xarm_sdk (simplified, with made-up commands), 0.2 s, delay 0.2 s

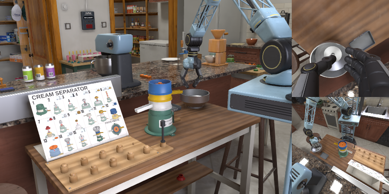R 678 -294 155, 4 3 -100, 75 66 5, 24, tips 0 -25 175, 30 23 178, 0 23 178, -30 23 178. Base. Camera -263 1158 573, 65 -71 -28, -74 -67 -3
arm.set_servo_cartesian([678.1, -294.3, 154.7, 177.1, 0.1, 131.0])
arm.set_gripper_position(136)
arm.move_thumb(0.0, -24.9, 175.5)
arm.move_index(30.3, 22.6, 177.7)
arm.move_middle(0.0, 22.8, 178.1)
arm.move_ring(-30.3, 22.9, 177.9)
base.move(0.0, 0.0, 0.0)

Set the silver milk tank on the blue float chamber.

arm.set_servo_cartesian([689.3, -357.6, 120.2, 177.3, 0.5, 131.1])
arm.set_gripper_position(137)
arm.move_thumb(0.0, -24.8, 175.6)
arm.move_index(30.3, 22.7, 177.7)
arm.move_middle(0.0, 22.7, 178.2)
arm.move_ring(-30.3, 23.0, 177.8)
base.move(-0.2, 0.0, 0.0)
